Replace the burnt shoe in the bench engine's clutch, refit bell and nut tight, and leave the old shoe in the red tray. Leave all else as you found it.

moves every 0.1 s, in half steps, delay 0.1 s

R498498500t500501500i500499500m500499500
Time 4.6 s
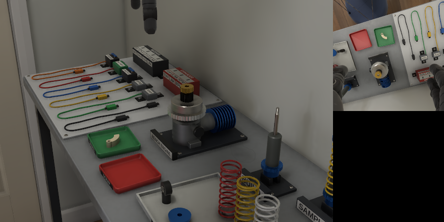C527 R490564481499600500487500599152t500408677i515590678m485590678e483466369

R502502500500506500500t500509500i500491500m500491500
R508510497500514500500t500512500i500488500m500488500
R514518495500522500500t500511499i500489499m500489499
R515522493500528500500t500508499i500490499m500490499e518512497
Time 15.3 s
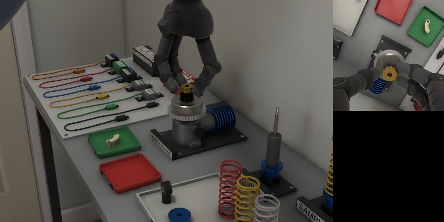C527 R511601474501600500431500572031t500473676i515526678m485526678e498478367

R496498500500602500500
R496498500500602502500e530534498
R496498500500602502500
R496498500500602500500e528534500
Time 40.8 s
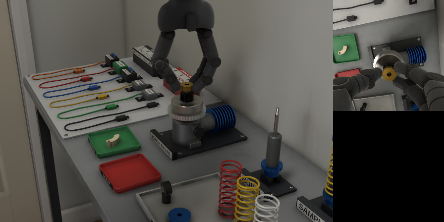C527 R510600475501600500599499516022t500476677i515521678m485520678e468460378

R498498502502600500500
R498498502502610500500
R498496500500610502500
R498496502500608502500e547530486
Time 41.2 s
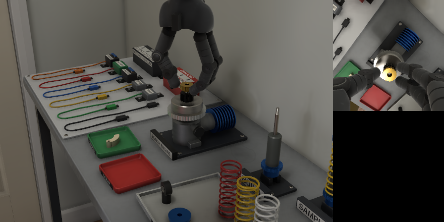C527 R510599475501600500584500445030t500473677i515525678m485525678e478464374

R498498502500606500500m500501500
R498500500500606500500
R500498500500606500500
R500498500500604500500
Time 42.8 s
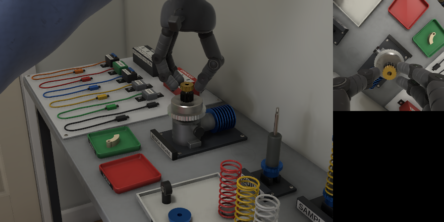C527 R511599474500600500414500551030t500473677i515525678m485526678e510492366

R496498500500600500500
R496498500500600500500e522532500
R496498500500596500500
R496498500502590500500e502504500
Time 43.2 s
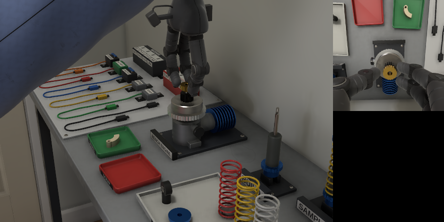C527 R511599474500600500471500596030t500473677i515525678m485526678e515498366

R496498502502590500500e494490498
R496496500500594500500
R496498500500596502500e510518503
R498500502502584502500e492490499
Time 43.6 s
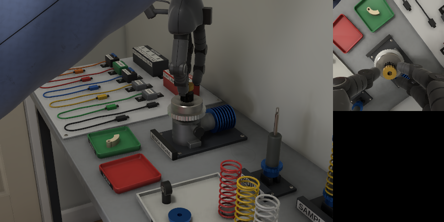C527 R510599474501600500538500592030t500473677i515525678m485526678e516499366

R496498502502566500500e472458498
R496496500500538500500
Re492490501
hold
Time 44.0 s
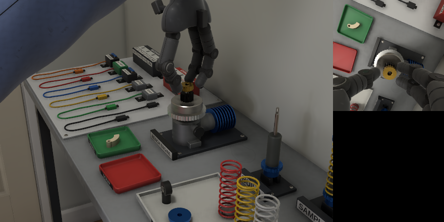C527 R510599474500600500571500570030t500473677i515525678m485526678e512494366

R498498500
hold
hold
hold
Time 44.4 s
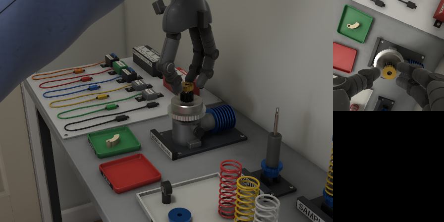C527 R510599474500600500571500570030t500473677i515525678m485526678e512494366

hold
R496498500
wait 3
R498498502t500505500i500495500m500496500e496494502
Re488484503
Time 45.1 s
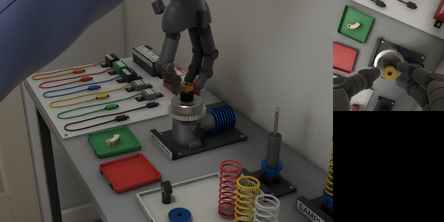C527 R510599474500600500571500570030t500473677i515525678m485526678e512494366

R498498502500498498500t500505500i500495500m500496500e486482503
Rt500505500i500495500m500496500e488484501
R498498502500498500500t500505500i500495500m500496500
R500498500t500500499i500495500m500496500
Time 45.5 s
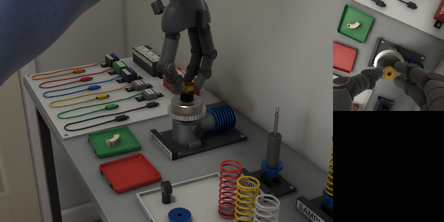C527 R510599474501600500571500571021t500478677i515520678m485522678e509490366

R500498500500498500500t500502499i500499499m500501500
R498498500500494500500t500507497i500497498m500498499
R498498500500474500500t500512496i500494497m500495498
R500498500500450500500t500512496i500492498m500493498
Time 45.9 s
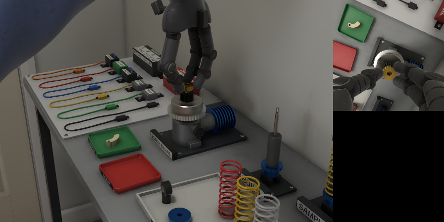C527 R510599474500600500569500572018t500479677i515519678m485520678e509489366

R500496502500426498500t500510497i500494498m500495498
R500496502500408498500t500511496i500493498m500494498
R500498502500400500500t500512496i500492498
R500496502500398500500m500494498
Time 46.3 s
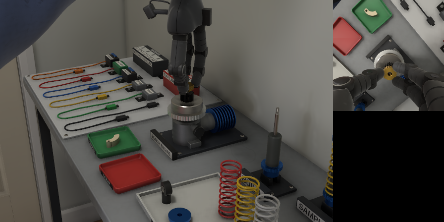C527 R510599474500600500526500597015t500480676i515517678m485518677e506486366

R500496502500396498500e467468509
R500498504500396498500i500492497
R498498504498394498500e463466513
R498498504498392498500
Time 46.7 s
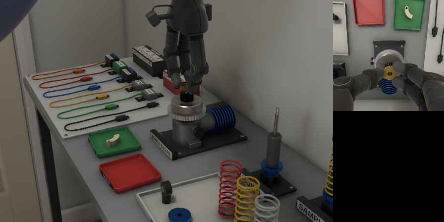C527 R511599474500600500453500588014t500481677i515517678m485518677e500480367

R498498506500394498500e461468513
R496496504500394500500
R496496504500394500500e459470513
R496498504500394500500
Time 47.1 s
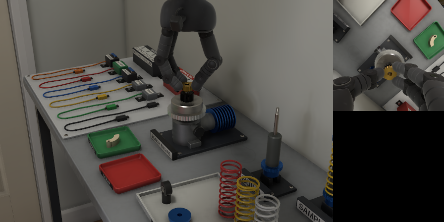C527 R511599474500600500404500529014t500480677i515517678m485518677e491472369

R494498504500394498500e455472517
R494498504500392498500
R494498504500390500500e452474522
R494498504498388500500
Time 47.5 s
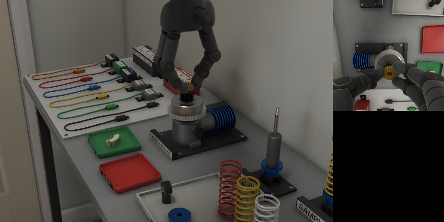C527 R511599475501600500412501453014t500480677i515517678m485518677e481466372

R494498502500390500500
R494498502500388500500
R494498500500392500500e450480526
R494498500500402498500
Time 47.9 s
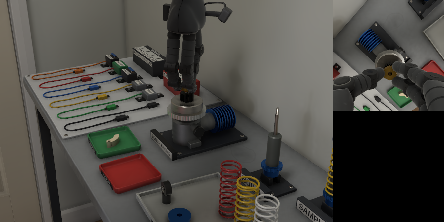C527 R511599475500600500475500403014t500481677i515517678m485518677e470461377

R494498500500412498500e481494512
R496498500500414500500e506502500
R496498498500414500500e502502502
R496498498498414500500e502502502
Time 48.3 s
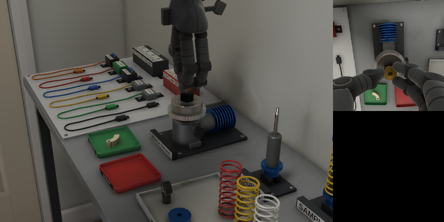C527 R510599475501600500542500409014t500481677i515517678m485518677e464458380

R496498498498416500500e502502502
R498498498500416500500e506502500
R498498498500416500500e506502498
R498498498500416498500e502502500
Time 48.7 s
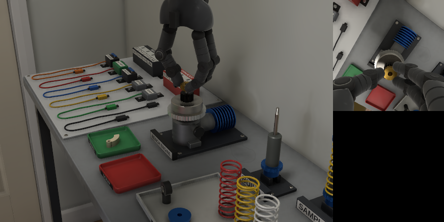C527 R510598475500600500588500452014t500481677i515517678m485519677e463458380

R498498500500416498500e496500504
R498498500498424500500e514506497
R500498500498436500500e525510490
R500496500500458500500
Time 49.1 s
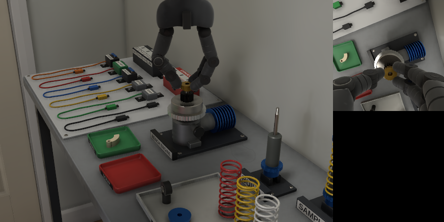C527 R510598475500600500600500510014t500481677i515517678m485519677e464458379

R498492500
R498490502
R498488502
R498490500
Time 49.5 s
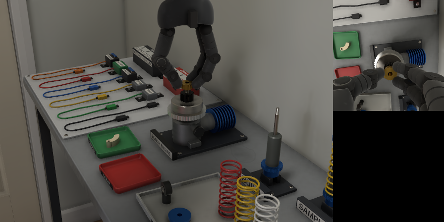C527 R510598474500600500596500528014t500481677i515517678m485519677e465458378

hold
hold
hold
R498482500
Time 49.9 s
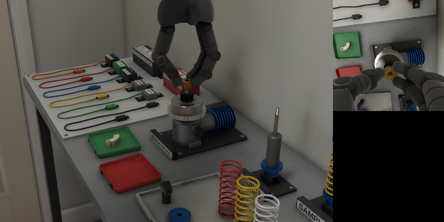C527 R510597474500600500596500528014t500481677i515517678m485519677e464458378

R500466496500498500500
R502466480500496500500
R505478458500496500500
R510490425500492500500
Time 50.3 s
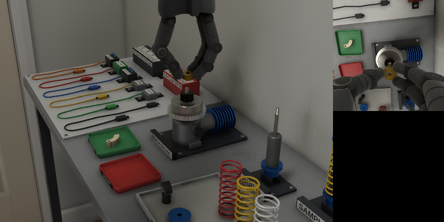C527 R510591472500600500596500530014t500481677i515517678m485519677e462456375

R513500403498490500500
R514516401498490500500
R513538415500492500500
R508568443500494500500
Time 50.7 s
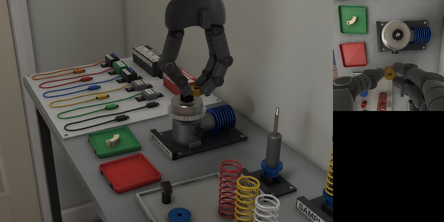C527 R513592455500600500594500535014t500481677i515517678m485519677e462452363

R504592470498496500500
R501606490
R498606500
R498596500500500498500
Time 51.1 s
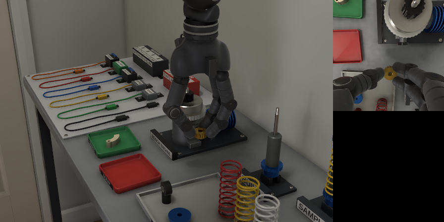C527 R515614446500600500592500538014t500481677i515517678m485519677e470456363

R498578500e565548515
R498552500e558540502
R498530500
hold
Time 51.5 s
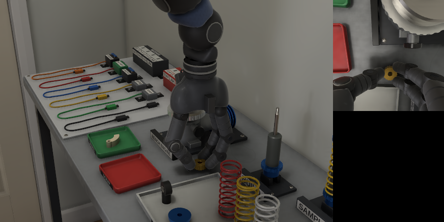C527 R515629446500600500592500538014t500481677i515517678m485519677e482465368

R496500502
hold
hold
Rt500508497i500494498m500494498
Rt500503499i500498499m500498499
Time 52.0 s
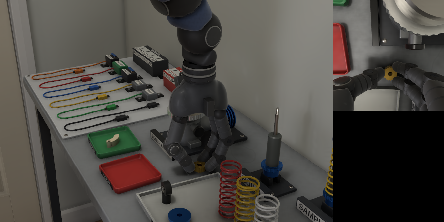C527 R515630446500600500592500538014t500481677i515517678m485519677e483466368

R498500502500502500500t500499500i500501500m500501500
Rt500498500i500502500m500502500
R498498502500502500500t500497500i500503500m500503500
R498496500t500496500i500504500m500504500
R498484500t500493500i500507500m500508500
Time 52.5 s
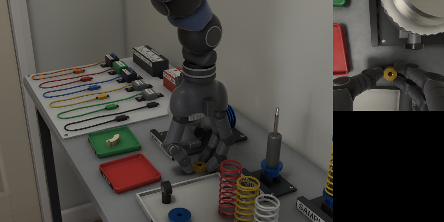C527 R515630446500600500593500537019t500479677i515520678m485521677e484466368

R498466502m500505501
R496442502m500502501
R496422500
R498410500m500499500
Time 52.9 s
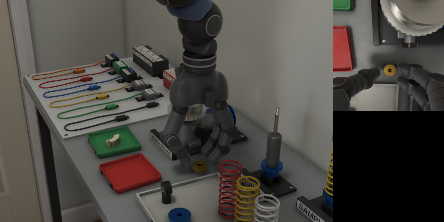C527 R515623446500600500593500537032t500472677i515526678m485527678e481463365

R498406502500498500500e454464473
R497406508
R495410516498500500500
R493424537498504500500
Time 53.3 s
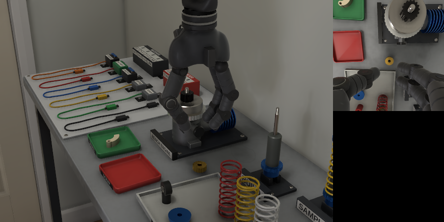C527 R515604447501600501593499538032t500472677i515526678m485527678e471455358

R489442559500506500500
R485466587500508500500
R484486600500510500500
R483502594500510500500
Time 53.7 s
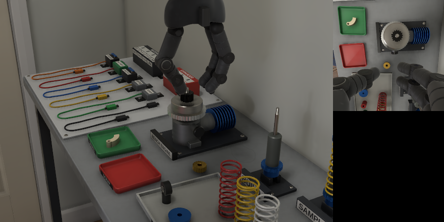C527 R513591458501600500594499534032t500472677i515526678m485527678e466453362

R485512571500508500500
R491530543
R494546523
R497548508
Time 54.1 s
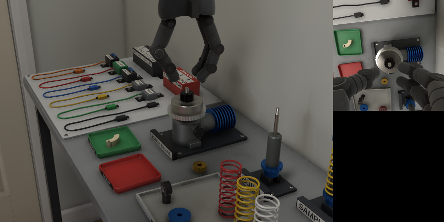C527 R510594473500600499596500529032t500472677i515526678m485527678e468458375

R498538502
R498524500
R498516498
hold
